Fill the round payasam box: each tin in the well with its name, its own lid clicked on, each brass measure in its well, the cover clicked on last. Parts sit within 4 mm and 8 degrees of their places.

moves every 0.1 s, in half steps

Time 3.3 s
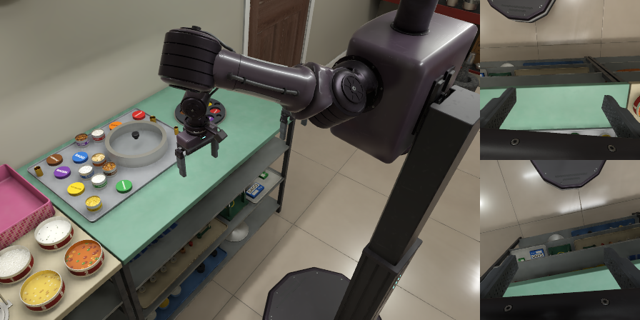C542 R555705517500600500429500430110e629676474 L477690452500600500429500429110e484575393

R502500499 L504498499
hold
R504498500e508504516
R504498500e516504524 L503498501
Re511502517
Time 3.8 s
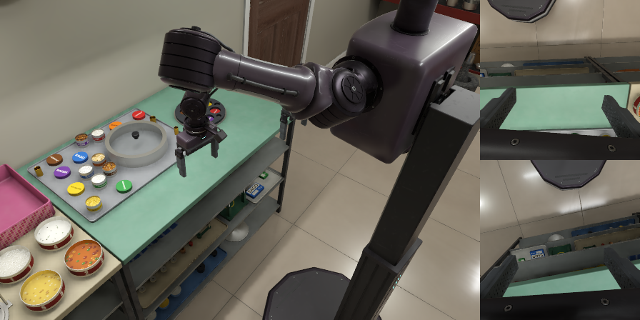C542 R555705517500600500429500430110e631676476 L477690452500600500429500429110e484575393

hold
hold
hold
B500500499
B501502494
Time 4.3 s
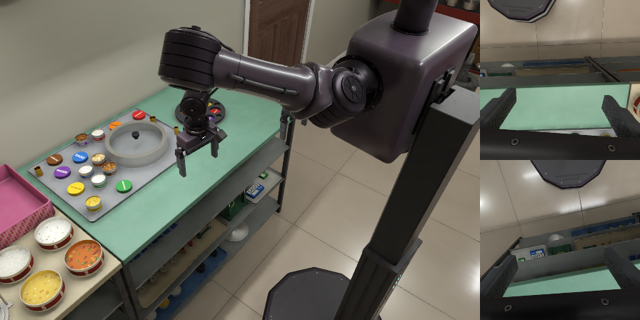C542 R555705517500600500429500430110e632676477 L477690453500600500429500430110e483575393

B502505487
B504507479
B505509471
B506512464
B507515457
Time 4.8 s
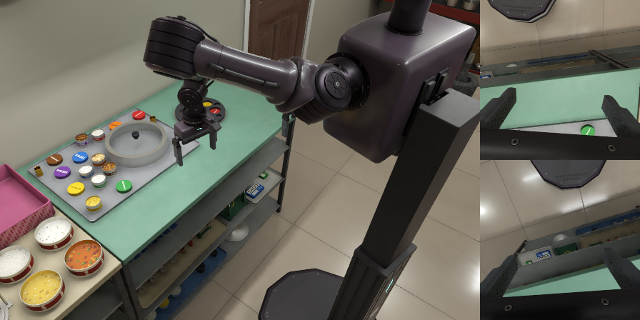C542 R559705520500600500422500438110e631676473 L474690465500600500422500438110e475575403

B509517451
B510518445
B511520439
B512521434
B513523430
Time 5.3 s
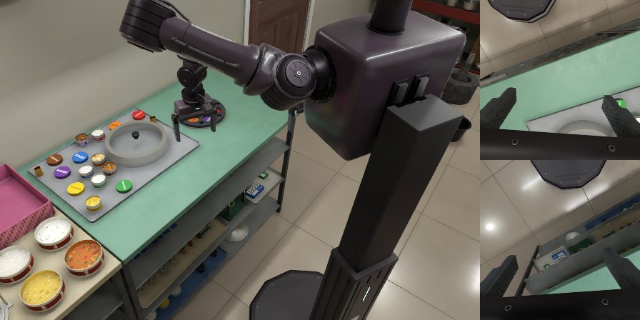C542 R567705525500600500410500457110e626676464 L472690491500600500410500457110e460575430

B513524427
B514525424
B515525421
B515526419
B515526419
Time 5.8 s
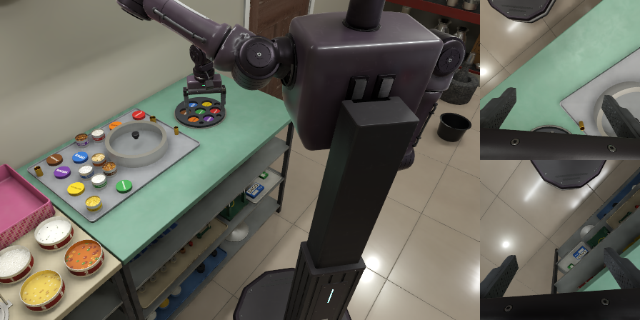C542 R578705529500600500401500483110e618676453 L477690522500600500401500483110e448575470

B515526419
B515526419
B514526420
B514525423
B514524427
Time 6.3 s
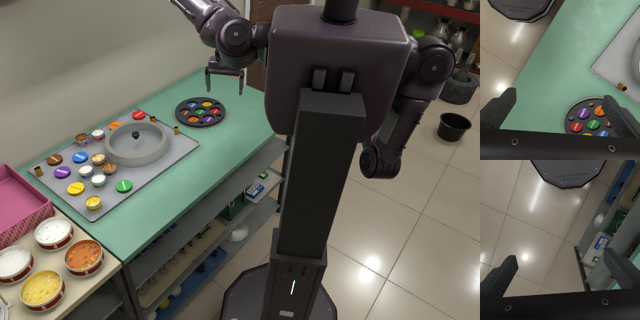C542 R591705530500600500401500514110e606676445 L493690553500600500401500514110e450575513

B513523429
B512522433
B511520439
B510518445
B508516450
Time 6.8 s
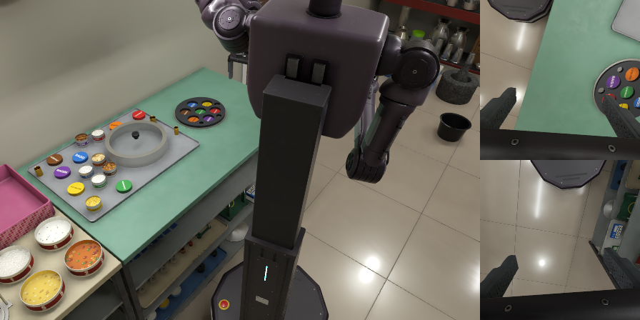C542 R603705527500600500408500540110e594676441 L514690576500600500408500540110e460575546

B507514456
B506512463
B505510471
B504508478
B503505485
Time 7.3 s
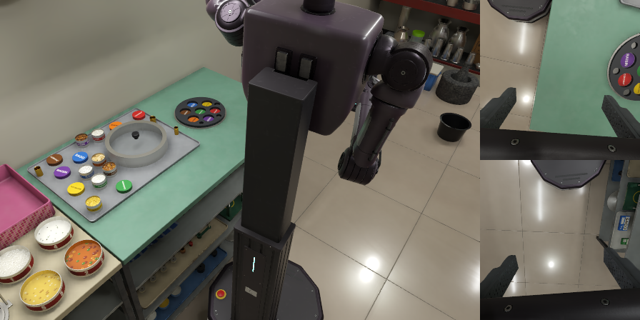C542 R607705524500600500414500551110e588676440 L525690584500600500414500551110e469575562

B501502493
hold
hold
hold
hold
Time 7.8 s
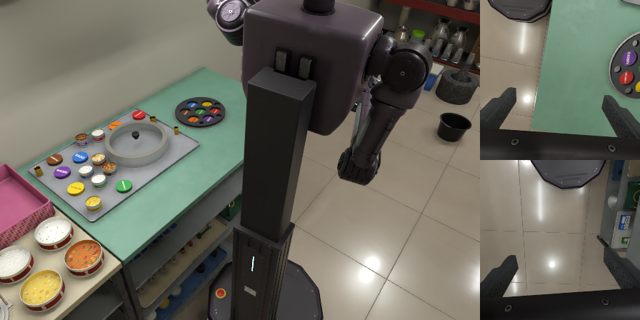C542 R607705524500600500414500551110e588676440 L526689584500600500414500551110e470575563

hold
L479494506500508500460
L456490513500518500460
L432486519500526500460
L414484522502530499500
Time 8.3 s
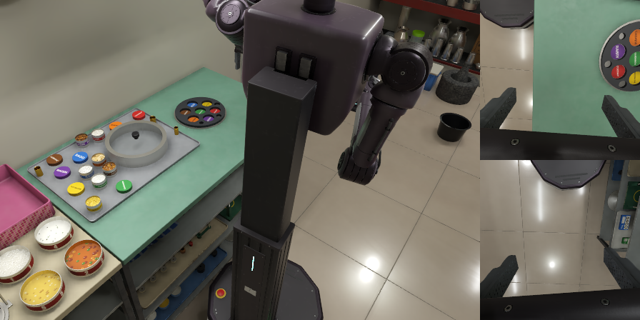C542 R608705524500600500414500551110e588676440 L514688588500600499423501564109e462576559

L403484520502534499500
L399486515501536502466e441514452
L406486506501534502500e463486454
L411486498501532502500e478464455
L406484489501530504500e483456451
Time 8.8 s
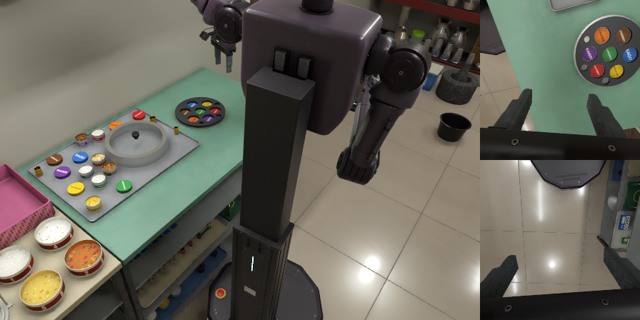C542 R607705524500600500414500551110e588676440 L488684591501600500447501585068e447575544

L400484478501530502500e486452446
L396484469501532502500
L398486462501532502500
L401488454500532500500
L406486450500532500500
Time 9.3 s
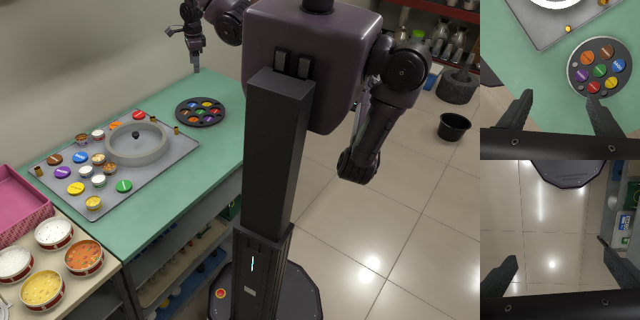C542 R607705524500600500414500551110e588676440 L463681583501600500472500596067e446560529

L411486446501532502500
L413486441501532502500
L414486439498532501500
L416484436498534501500
L417484433500534500500
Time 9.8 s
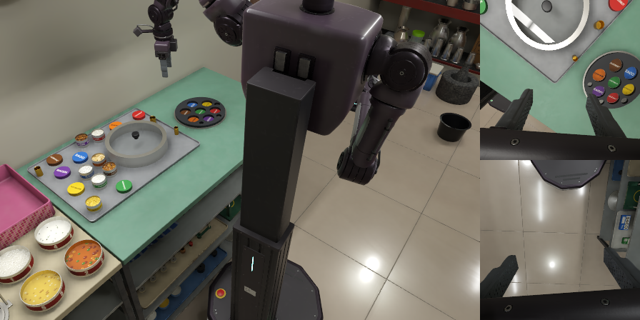C542 R607705524500600500414500551110e588676441 L438677567500600500503500600067e450550517

L420486430500534500500
L422486429500536500500
L420484432501536502500e516486492
L420484432501534502500e517488504
L420484432500534500500e507496508
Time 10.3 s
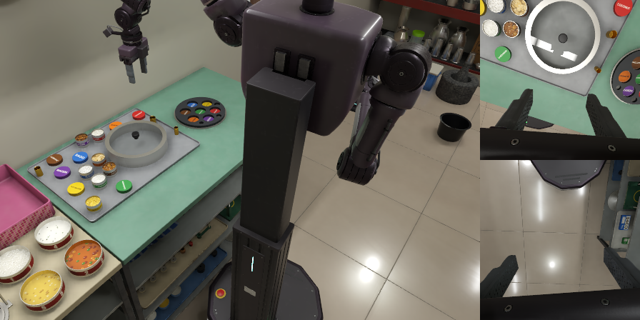C542 R607705524500600500414500551110e588676441 L414673547500600500539500592067e454545513

L420484430500536500500
L422486429500536500500
L425486426500534500500
L428486425500534500500
L431486426501534502500
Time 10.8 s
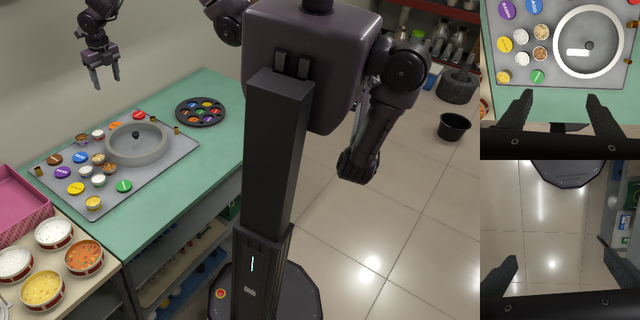C542 R607705524500600500414500551110e588676441 L392670527501600500567500574067e452547512

L436486428501532502500
L449488440500526500500
L465492458500518500500
L480496476500510500500
hold
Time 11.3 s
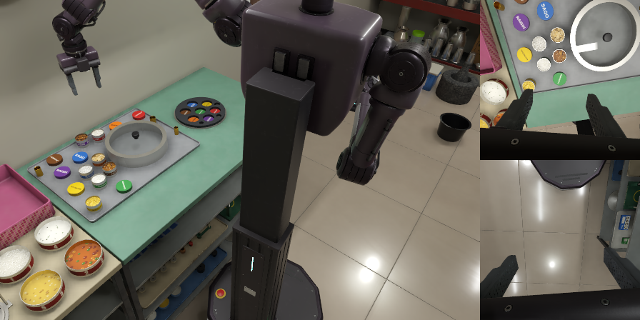C542 R607705524500600500414500551110e588676441 L382668516501600500580499561067e448551510

hold
hold
hold
L502498495
L502496495
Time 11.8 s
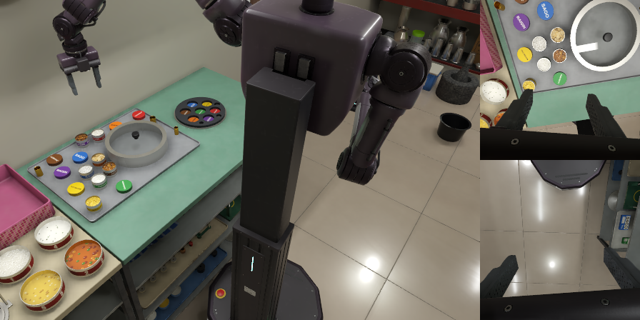C542 R607705524500600500414500551110e588676441 L382668516501600500580500561067e448551510

hold
L501498497
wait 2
R501500497 L501500497
R501504497 L501504497
R501512497e500512500 L501512497e498514501
R501520497e501524502 L501520497e501524502
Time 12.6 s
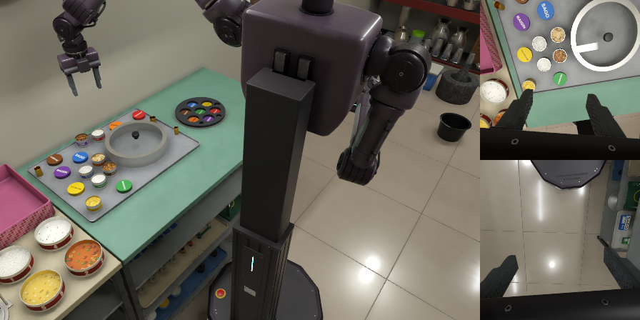C542 R607707524500600500414500551110e588677441 L382669516500600500580500561067e448552510

R501528497e501532502 L503526497e501532502
R501534497e501536502 L501532497e500536500
R501542497e502540499 L501540497e498542501
R501546497e504540499 L501546497e496546501
R501548497e503540497 L500546496e496546501
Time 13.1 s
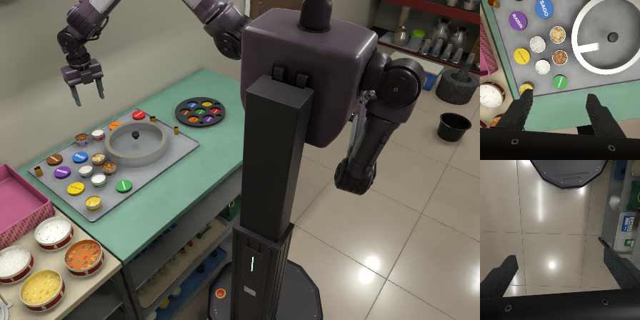C542 R607718524500600500414500551110e588687440 L382680516501600500580500561067e448562511

R501544497e502540499 L501544497e496544501
R501540497e500540500 L501540497e498542501
R501538497e501540502 L501538497e500542500
R501538497e501540502 L501538497e500542500
R501536497e501540502 L502536499e500540500
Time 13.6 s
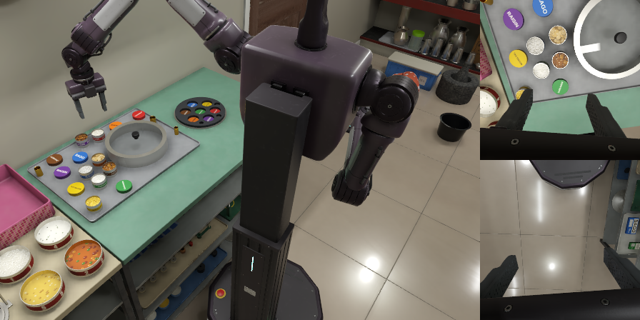C542 R607728524500600500414500551110e588699440 L382690516500600500580500561067e447574511

R499538498e501540502 L502538499e500540500
R500538500e501540502 L501536497e500540500
R502540499e503540501 L501540497e498542501
R501540497e502540499 L501538497e499542503
R501538497e500540500 L501536497e501540502
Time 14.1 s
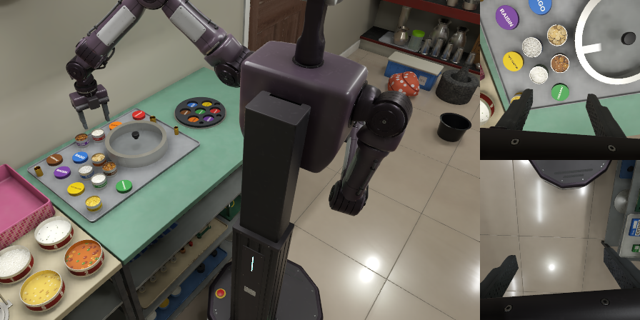C542 R607741524500600500414500551110e588710440 L382703516501600500580500561067e447585511

R501536497e501540502 L501536497e500540500
R501540497e500540500 L501540497e498542501
R501540497e500540500 L501540497e498542501
R501538497e501540502 L501536497e500540500
R501540497e501540502 L501538497e500542500
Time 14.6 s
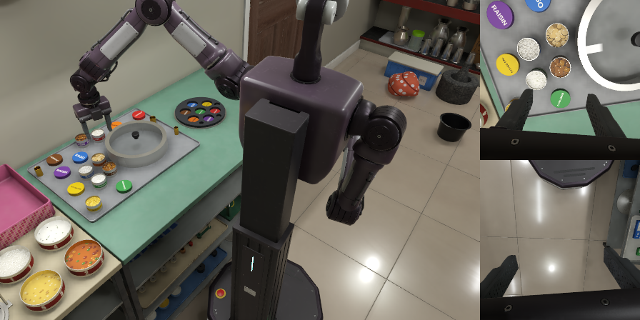C542 R607752524500600500414500551110e588721440 L382714516501600500580500561067e447596511

R502542499e503540501 L501540497e498542501
R500538500e503540501 L501538497e498542501
R499538498e501540502 L501538497e498540501
R501540497e500540500 L501538497e498542501
R501538497e500540500 L501538497e498542501
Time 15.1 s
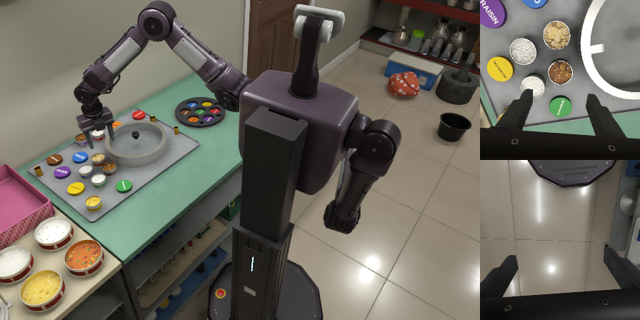C542 R607763524500600500414500551110e588732440 L382725516501600500580500561067e447607511

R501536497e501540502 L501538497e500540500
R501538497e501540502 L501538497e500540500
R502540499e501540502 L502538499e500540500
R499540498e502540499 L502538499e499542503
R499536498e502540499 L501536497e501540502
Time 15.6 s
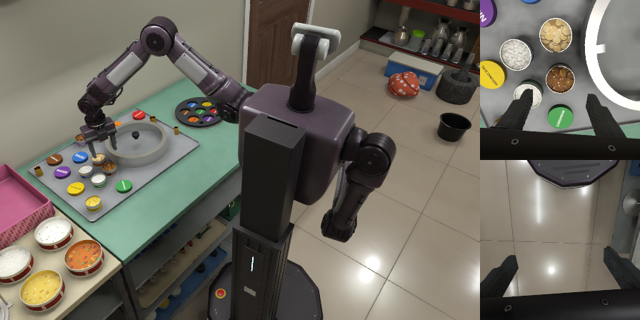C542 R607774524500600500414500551110e588743440 L382736516501600500580500561067e447618511

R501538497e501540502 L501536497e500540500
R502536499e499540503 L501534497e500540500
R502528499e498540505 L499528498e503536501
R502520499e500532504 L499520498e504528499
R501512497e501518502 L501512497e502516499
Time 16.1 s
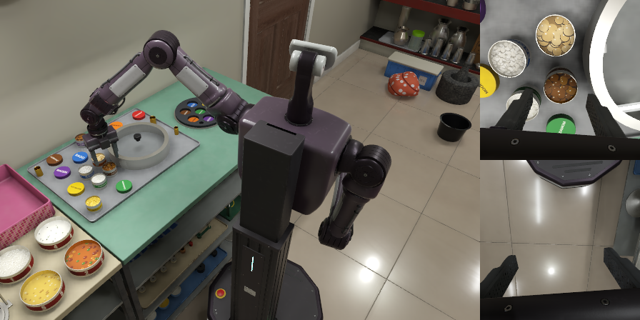C542 R608783524500600500414500551110e588754441 L382745516501600500580500561067e448628510

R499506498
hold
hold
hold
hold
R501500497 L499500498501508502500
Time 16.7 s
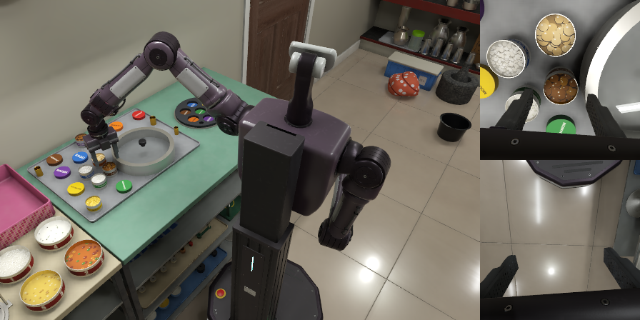C542 R607783524500600500414500551110e588754441 L382745516501600500580500561067e448629510

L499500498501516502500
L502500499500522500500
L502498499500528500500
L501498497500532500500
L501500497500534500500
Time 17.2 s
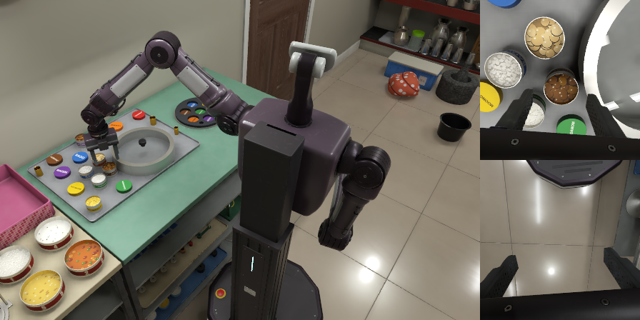C542 R607783524500600500414500551110e588754441 L382745516500600500591500541067e449629513

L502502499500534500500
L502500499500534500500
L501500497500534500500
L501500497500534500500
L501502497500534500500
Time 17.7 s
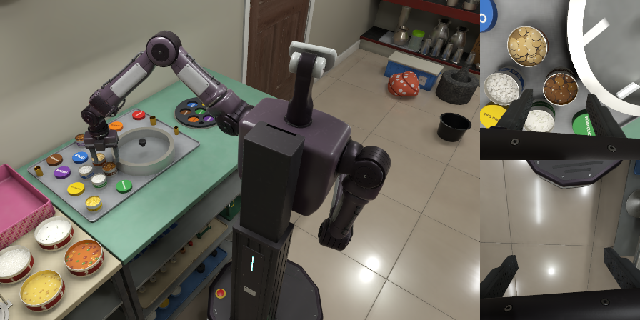C542 R607783524500600500414500551110e588754441 L382746516500600500600500509067e449630517

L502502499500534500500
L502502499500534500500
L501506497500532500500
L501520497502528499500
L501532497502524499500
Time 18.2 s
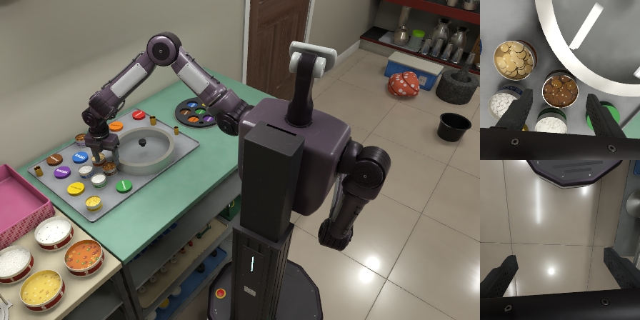C542 R607783524500600500414500551110e588754441 L382748516500600500597500478067e448632521

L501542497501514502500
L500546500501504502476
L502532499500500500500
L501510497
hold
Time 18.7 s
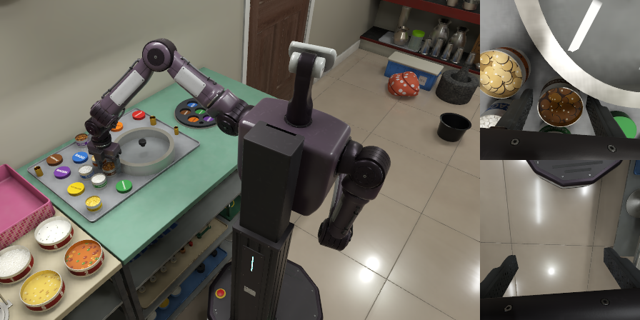C542 R607783524500600500414500551110e588754441 L382757516500600500596500471067e444638522

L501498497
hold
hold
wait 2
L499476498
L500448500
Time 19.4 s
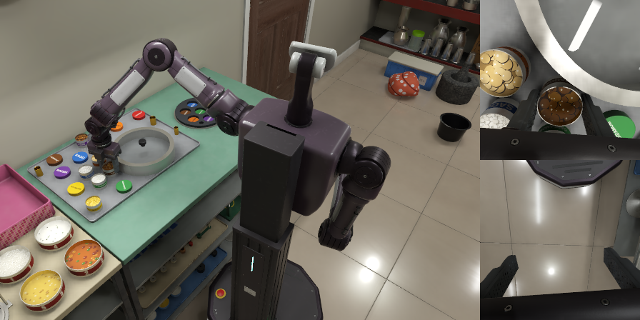C542 R607783524500600500414500551110e588754441 L382756516500600500596500471051e445637522

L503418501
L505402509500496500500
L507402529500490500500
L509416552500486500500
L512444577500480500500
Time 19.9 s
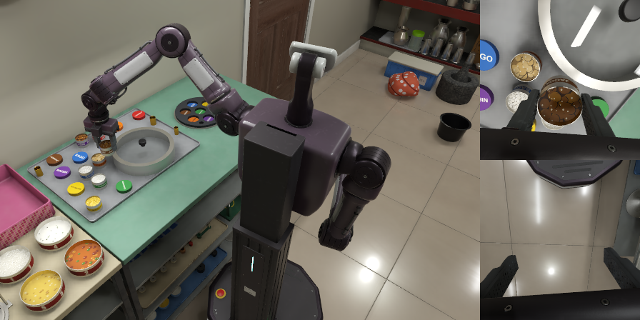C542 R608783524500600500414500551110e588754441 L383734521499600500597501476051e456624522

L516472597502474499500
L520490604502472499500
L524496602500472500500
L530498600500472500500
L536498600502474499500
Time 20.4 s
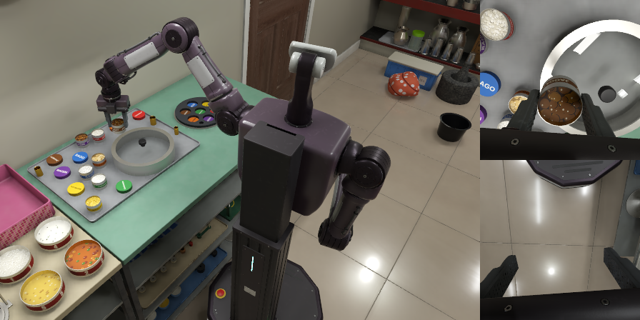C542 R607783524500600500414500551110e588754441 L389728551500600499600500504051e460623526

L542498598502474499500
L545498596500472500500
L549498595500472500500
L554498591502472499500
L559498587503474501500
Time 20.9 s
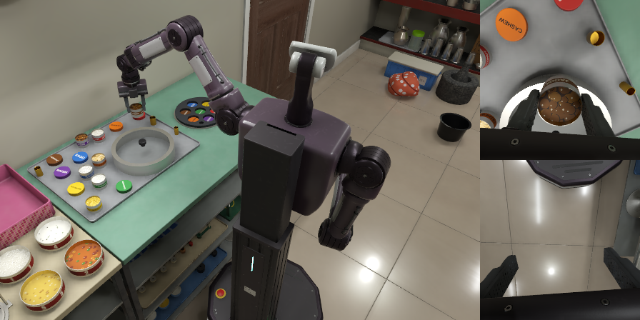C542 R607783524500600500414500551110e588754440 L401729576500600499596500528051e463624532

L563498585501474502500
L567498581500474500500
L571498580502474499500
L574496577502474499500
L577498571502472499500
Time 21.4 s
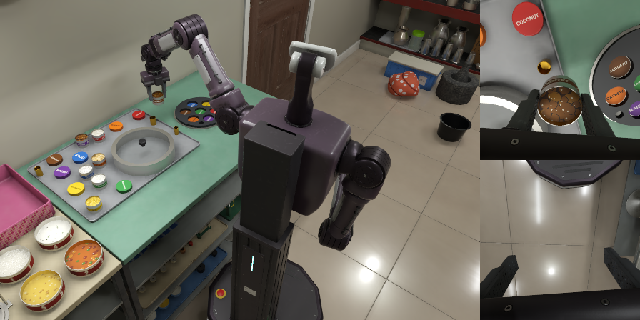C542 R607783524500600500414500551110e588754440 L419729600499600500586500551051e467626539

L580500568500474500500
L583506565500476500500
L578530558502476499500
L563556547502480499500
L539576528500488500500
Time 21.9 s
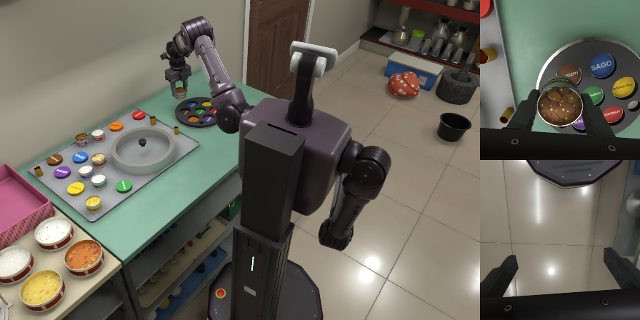C542 R608784524500600500414500551110e588754440 L442736620500600500570500571051e470632549

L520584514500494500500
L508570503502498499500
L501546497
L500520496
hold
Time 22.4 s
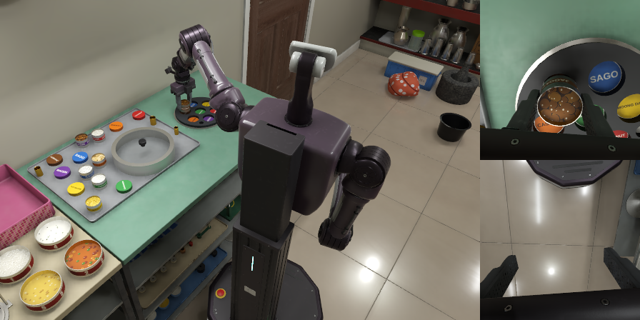C542 R607783524500600500414500551110e588754440 L444752622500600500568500573051e467641555

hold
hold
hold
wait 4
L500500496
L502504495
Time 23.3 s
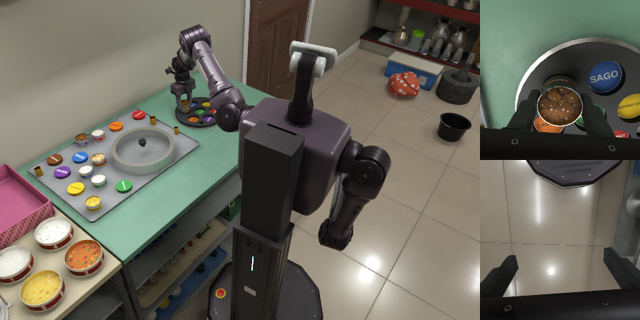C542 R607783524500600500414500551110e588754440 L444752622500600500568500573051e467641555

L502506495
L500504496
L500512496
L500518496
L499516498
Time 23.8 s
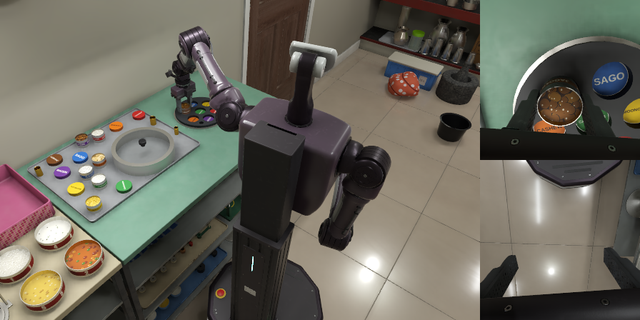C542 R607783524500600500414500551110e588754440 L444756621500600500568500573051e467643556

L502508499500500500510
L501502497500500500507
hold
hold
hold
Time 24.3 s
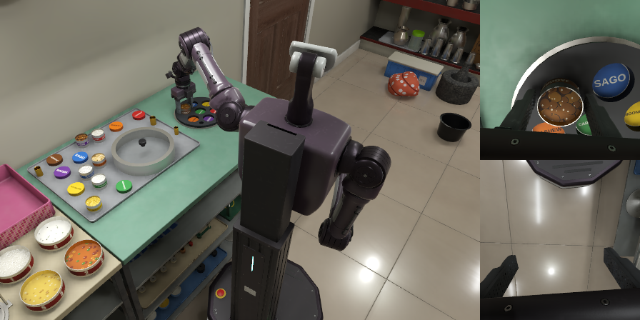C542 R607783524500600500414500551110e588754440 L444758621500600500568500573058e467644556

hold
hold
hold
L501472497
L501444497
L501418497
